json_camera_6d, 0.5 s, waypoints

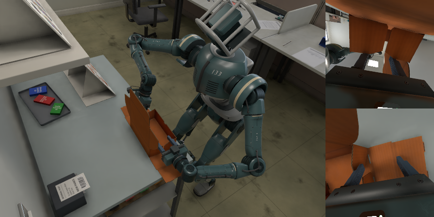R -141 29 1314, -34 85 41, -49 -53 69, 90. L 3 156 1142, -52 -57 64, -85 32 -41, 56. Base. Camera 983, 7 -72 -70
{"right": {"position": [-0.141, 0.029, 1.314], "rotation": [-0.802, -0.033, -0.597, -0.493, -0.529, 0.691], "gripper": 0.090}, "left": {"position": [0.003, 0.156, 1.142], "rotation": [-0.034, 0.759, 0.651, -0.854, 0.316, -0.413], "gripper": 0.056}, "base": [0.000, 0.000, 0.000]}

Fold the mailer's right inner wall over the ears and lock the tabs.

{"right": {"position": [-0.185, -0.039, 1.360], "rotation": [-0.861, 0.179, -0.476, -0.482, -0.584, 0.653], "gripper": 0.041}, "left": {"position": [0.000, 0.159, 1.156], "rotation": [-0.028, 0.774, 0.633, -0.854, 0.311, -0.418], "gripper": 0.055}, "base": [0.000, 0.000, 0.000]}
